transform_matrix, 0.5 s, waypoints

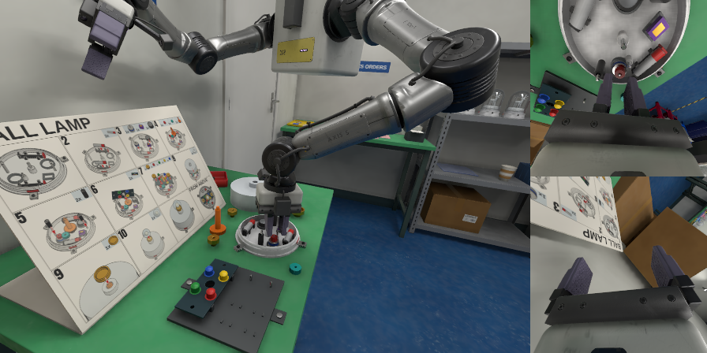R 661 185 403, 35 55 -76, -24 83 50, 94. L 361 371 63, 0 0 -100, -94 35 0, 21. Base. Camera 655 778 380, -49 -79 -36, -86 51 7
right matrix: -0.908 -0.239 0.345 0.661 -0.010 0.835 0.551 0.185 -0.420 0.496 -0.760 0.403; gripper: 0.094
left matrix: -0.352 -0.936 0.001 0.361 -0.936 0.352 -0.001 0.371 0.000 -0.001 -1.000 0.063; gripper: 0.021
base: 0.000 0.000 0.000

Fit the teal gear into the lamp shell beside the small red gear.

left matrix: -0.806 -0.592 0.003 0.355 -0.592 0.806 -0.001 0.433 -0.002 -0.002 -1.000 0.057; gripper: 0.035
